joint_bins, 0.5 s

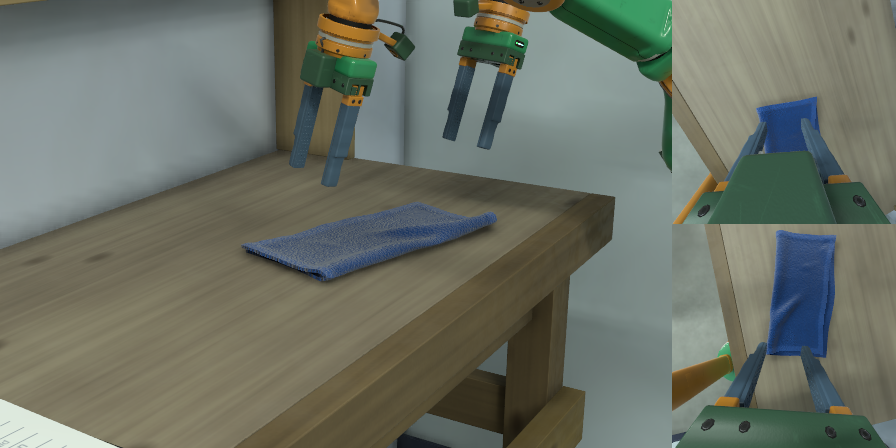R joints 102 1 -82 77 -83 80 4, 377 99 127, 11 32 -94, 96 -29 1, 50. L joints -45 138 31 68 121 -71 81, 458 343 129, 22 11 -97, 94 -30 17, 50. Torso joints 768. Camera -189 1323 437, 51 -81 -31, -85 -53 0

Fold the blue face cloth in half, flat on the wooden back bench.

140 146 139 170 138 136 157 159 149 112 123 124 124 109 109 159 128
